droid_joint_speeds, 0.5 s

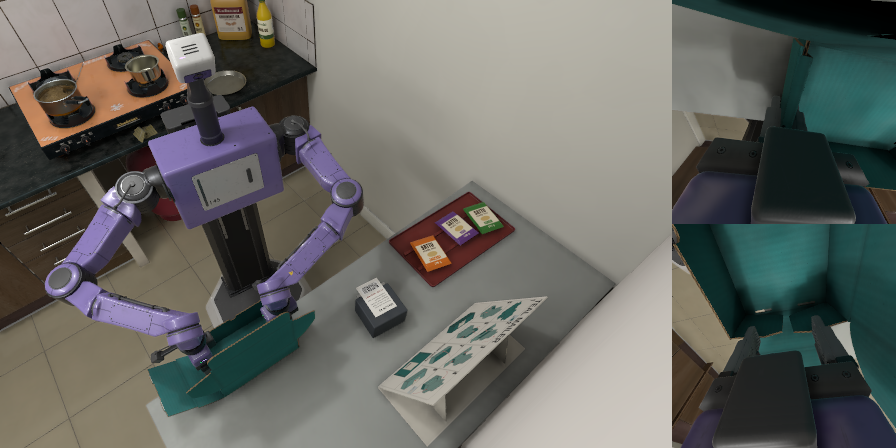R joints 69 57 107 103 -65 -111 -17, 503 -264 89, 1 0 -100, 99 12 1, 75. L joints 84 11 80 82 -66 -95 106, 483 -25 33, -1 2 -100, 10 -100 -2, 13. Torso joints 754. Base. Camera 1041 -154 1215, -54 30 -78, 50 87 -1

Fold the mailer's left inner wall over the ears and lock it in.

[0.00, 0.00, 0.00, 0.00, 0.00, 0.00, 0.00, 0.20, -0.01, -0.07, -0.05, -0.07, 0.00, -0.02, 0.02, 0.89, 0.000, 0.000, 0.000, 0.000]
